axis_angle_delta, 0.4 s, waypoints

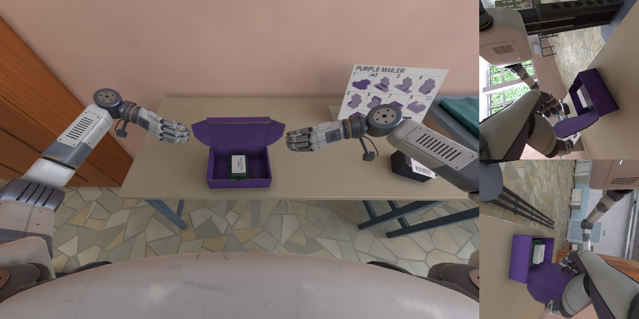R 505 -205 985, 63 47 -62, -59 81 1, 60, tips 15 9 124, 21 84 125, 4 84 125, -13 84 122, -28 86 109. L 551 213 984, 44 -75 -50, 86 50 0, 59, tips 15 -10 125, 21 -84 125, 4 -84 125, -12 -84 122, -27 -86 109. Base. Head 0 54. Camera 123 0 1402, 58 0 -81, 0 -100 0

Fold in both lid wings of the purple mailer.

right position: 4.6 -0.3 -0.1; rotation: 0.22 -0.22 0.95 25.1; gripper: 6.0; thumb: 0.0 0.1 0.0; index: 0.0 0.0 0.0; middle: 0.0 0.1 0.0; ring: 0.0 0.0 0.0
left position: 0.0 0.0 0.0; gripper: 5.9; thumb: 0.0 0.0 0.0; index: 0.0 0.0 0.0; ring: 0.0 0.0 0.0; little: 0.0 0.0 0.0
head: -0.1 -0.1
